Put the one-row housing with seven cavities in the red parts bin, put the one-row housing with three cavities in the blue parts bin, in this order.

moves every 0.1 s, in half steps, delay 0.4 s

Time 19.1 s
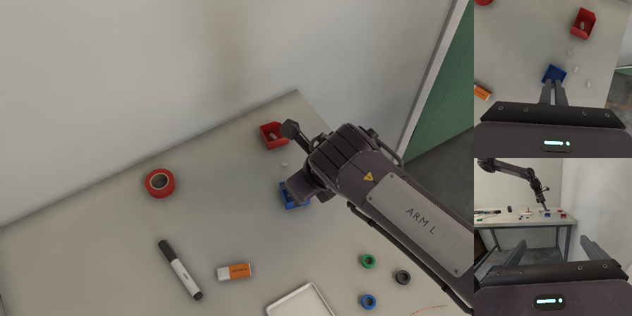C556 R654680433407507463463490592110e751611415 L513694359478593530580500560007e562612273

hold
L498512504
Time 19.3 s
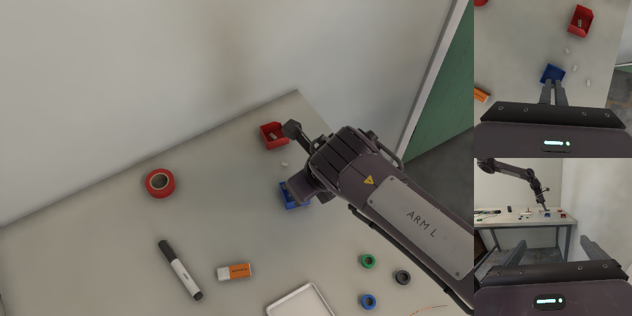C556 R654680433407507463463490592110e751611415 L513694359479593531582500558007e563614273

L493528510500502500500
L491536513
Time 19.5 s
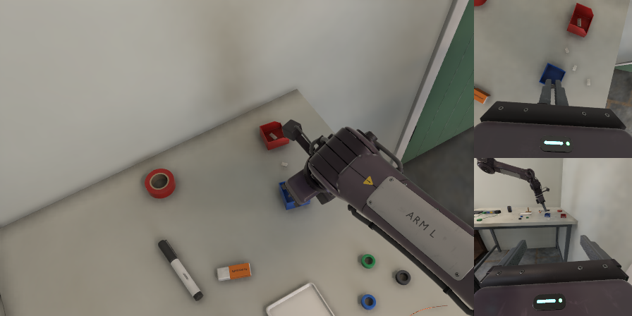C556 R654680433407507463463490592110e751611415 L513695359479593531582500557007e563614273

L491536513
L496528509
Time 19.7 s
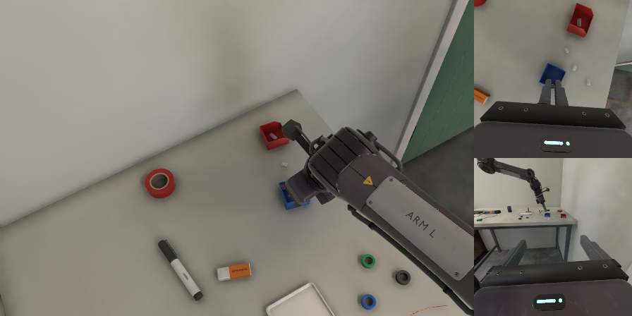C556 R654680433407507463463490592110e751611415 L513695359479593531582500557007e563614273

L497518505502500501510
L501508503501500503506
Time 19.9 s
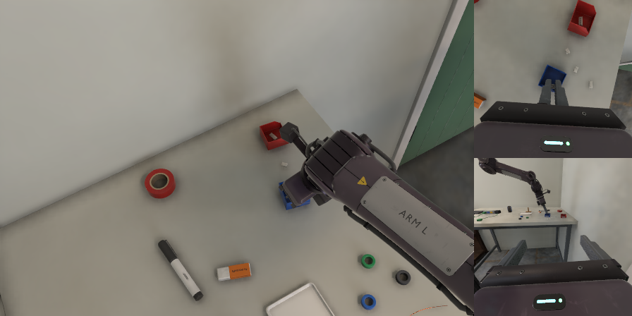C556 R654680433407507463463490592110e751611415 L512699361479593531582500557007e561614275

hold
L503496499500500500500
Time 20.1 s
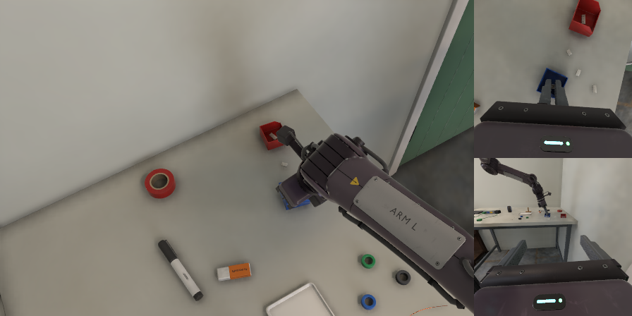C556 R654680433407507463463490592110e751611415 L511703362479593531582500557007e560615277

hold
hold
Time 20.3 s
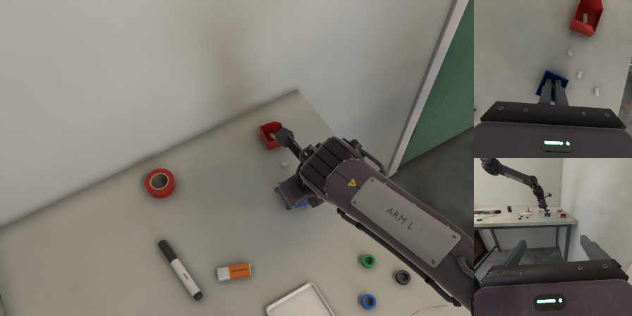C556 R654680433407507463463490592110e751611415 L511705363479593531582500557007e559616278

L501498498
hold
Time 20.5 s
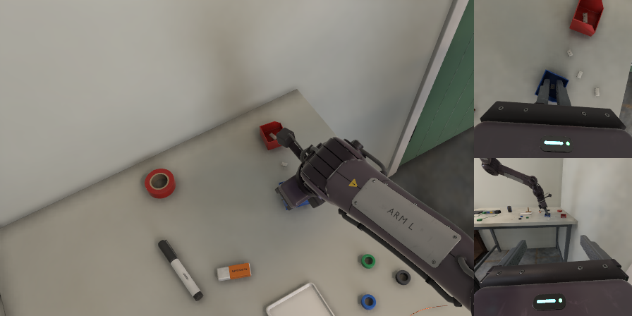C556 R654680433407507463463490592110e751611415 L511705363479593531582500557017e560616278

hold
hold
L505482494
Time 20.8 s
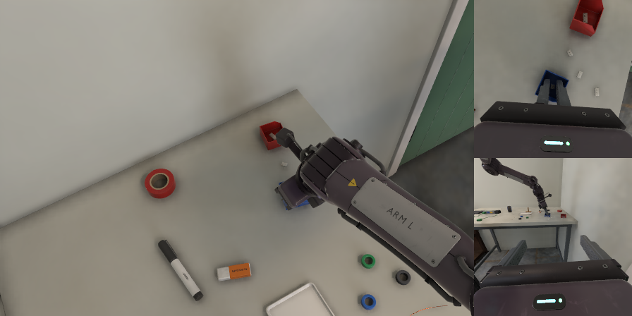C556 R654680433407507463463490592110e751611415 L511705363479593531582500557013e559616278

L511462487
L517442479
L520426474498500499540
L522418471497500496540e515492479
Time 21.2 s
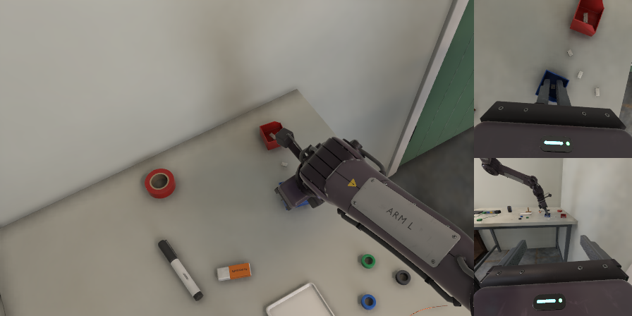C556 R654680433407507463463490592110e751611415 L511705363479593531582500557013e559616278

L521418472496500496540e514502485
L518434478495500497540e505500494
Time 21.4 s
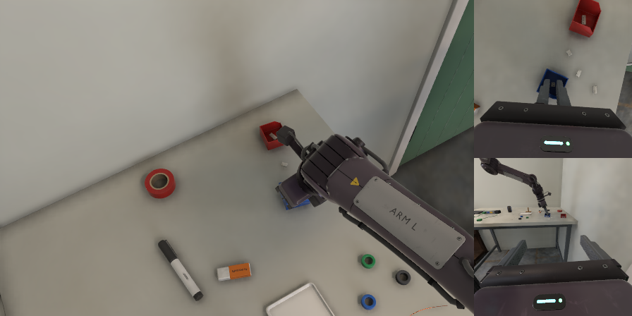C556 R654680433407507463463490592110e751611415 L511701362479593531582500557013e560615276

L513454484495500497540
L507476490
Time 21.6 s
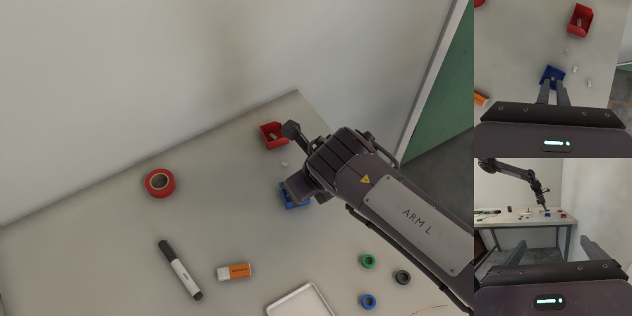C556 R654680433407507463463490592110e751611415 L513693359479593531582500557013e562612273

hold
hold
